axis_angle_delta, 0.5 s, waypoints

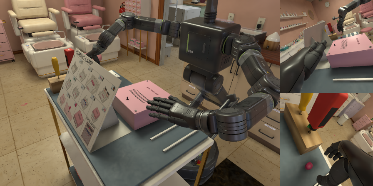R 568 -389 99, 0 0 -100, 56 -83 1, 59, tips 15 10 124, 21 84 126, 4 83 126, -13 83 122, -28 86 109. L 565 294 148, -14 -50 -85, -38 82 -42, 30, tips 55 -104 74, 27 -144 97, 4 -154 102, -18 -145 98, -40 -122 85. Base. Camera 975 626 577, -52 -67 -53, -80 60 2

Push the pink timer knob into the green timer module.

right position: -0.4 0.1 -2.4; rotation: 0.07 0.09 -0.99 2.2; gripper: 5.9; thumb: 0.0 0.0 0.0; index: 0.0 0.0 0.0; middle: 0.0 0.0 0.0; ring: 0.0 -0.1 0.0
left position: 0.0 0.0 0.0; thumb: 0.0 0.0 0.0; index: 0.0 0.1 0.0; middle: 0.0 0.0 0.0; ring: 0.0 0.0 0.0; little: 0.0 0.0 0.0
base: 0.0 0.0 0.0
